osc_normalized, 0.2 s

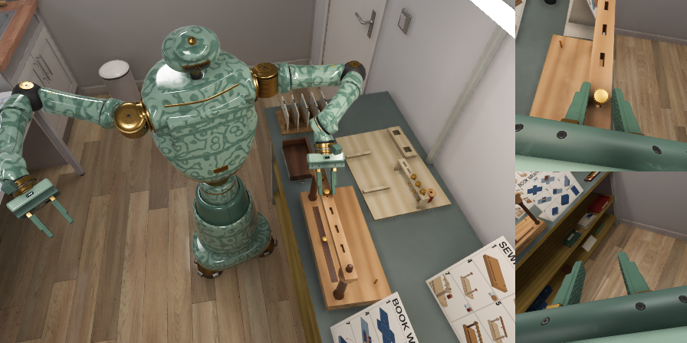R 363 -495 393, 77 36 -53, 42 -91 0, 46. L 494 256 274, 69 -26 -68, -36 -93 0, 30. Base. Camera 995 -154 1173, -58 21 -79, 39 92 -4

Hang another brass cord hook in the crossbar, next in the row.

[0.000, 0.000, 0.000, 0.000, 0.000, 0.000, 0.16, -0.025, 0.016, 0.109, 0.000, 0.000, 0.014, 0.45, 0.000, 0.000, 0.000]
